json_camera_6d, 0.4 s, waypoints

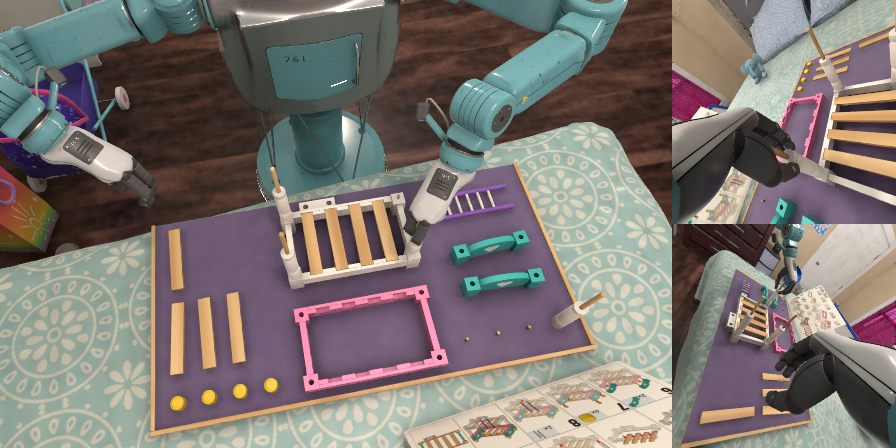R -326 -53 723, 3 45 89, 92 33 -20, 32, tips 15 24 124, 24 70 125, 6 70 125. L 147 1 771, 3 45 89, 49 -78 38, 16, tips 15 -30 124, 24 -61 125, 7 -62 125. Base. Camera 876, -3 -45 -89
{"right": {"position": [-0.326, -0.053, 0.723], "rotation": [0.384, -0.828, 0.409, 0.923, 0.328, -0.202], "gripper": 0.032, "thumb": [0.015, 0.024, 0.124], "index": [0.024, 0.070, 0.125], "middle": [0.006, 0.070, 0.125]}, "left": {"position": [0.147, 0.001, 0.771], "rotation": [-0.869, -0.430, 0.246, 0.494, -0.783, 0.379], "gripper": 0.016, "thumb": [0.015, -0.030, 0.124], "index": [0.024, -0.061, 0.125], "middle": [0.007, -0.062, 0.125]}, "base": [0.000, 0.000, 0.000]}

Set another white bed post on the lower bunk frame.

{"right": {"position": [-0.326, -0.053, 0.723], "rotation": [0.384, -0.828, 0.409, 0.923, 0.328, -0.202], "gripper": 0.031, "thumb": [0.015, 0.024, 0.124], "index": [0.024, 0.070, 0.125], "middle": [0.006, 0.070, 0.125]}, "left": {"position": [0.149, 0.007, 0.777], "rotation": [-0.869, -0.429, 0.245, 0.494, -0.783, 0.378], "gripper": 0.001, "thumb": [0.017, -0.045, 0.119], "index": [0.022, -0.052, 0.122], "middle": [0.006, -0.054, 0.122]}, "base": [0.000, -0.001, 0.000]}
